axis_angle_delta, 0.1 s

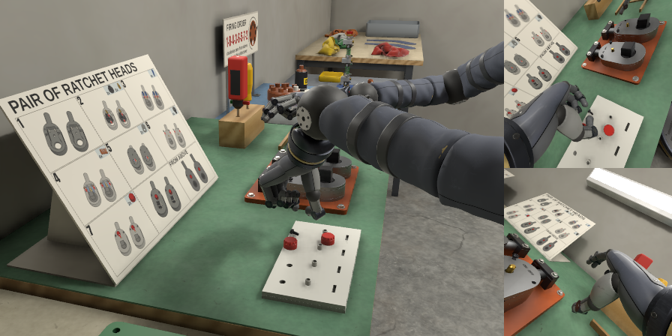R 625 -139 73, 61 35 -71, 62 35 71, 87, tips 15 -4 124, 23 97 125, 6 97 125, -10 40 66, -21 39 60. L 498 243 51, -19 -8 -98, -81 57 11, 11, tips 17 -28 106, 18 -65 108, 6 -44 74, -10 -40 66, -21 -39 60. Base. Camera 366 967 422, 27 -89 -37, -96 -29 0

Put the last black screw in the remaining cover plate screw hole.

right position: 0.0 0.0 0.0; gripper: 8.7; thumb: 0.0 0.0 0.0; index: 0.0 0.0 0.0; middle: 0.0 0.0 0.0; ring: 0.0 0.0 0.0; little: 0.0 0.0 0.0
left position: 0.2 0.0 -0.3; rotation: -0.19 0.24 -0.95 8.9; thumb: -0.1 0.2 0.0; index: 0.0 0.1 -0.1; middle: 0.0 0.0 0.1; ring: 0.0 0.0 0.0; little: 0.0 0.0 0.0
base: 0.0 0.0 0.0
